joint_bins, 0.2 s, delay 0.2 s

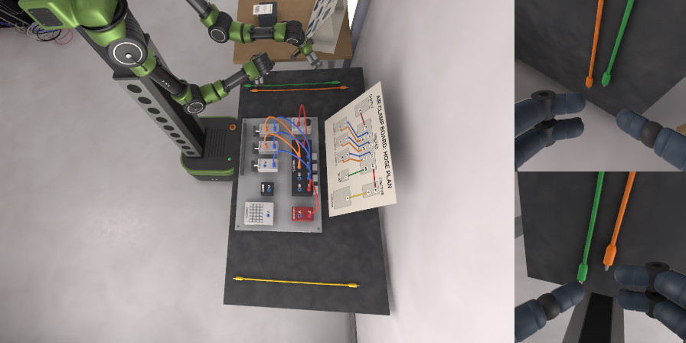R joints -25 8 95 49 -99 110, 418 50 909, -16 9 -98, 29 -95 -14, 24, tips 0 -21 129, 12 20 130, -12 20 130. L joints -11 24 74 -24 -78 -54, 733 111 931, 60 -32 -74, -8 89 -45, 24, tips 0 22 130, 12 -20 131, -12 -20 131. Torso joints 700. Base. Camera 597 -844 2014, -12 33 -94, 99 5 -11

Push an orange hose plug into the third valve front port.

127 131 116 121 131 139 49 128 128 128 128 128 128 128 128 128 125 135 107 112 130 116 50 128 128 128 128 128 128 128 128 128 128 128 128 128
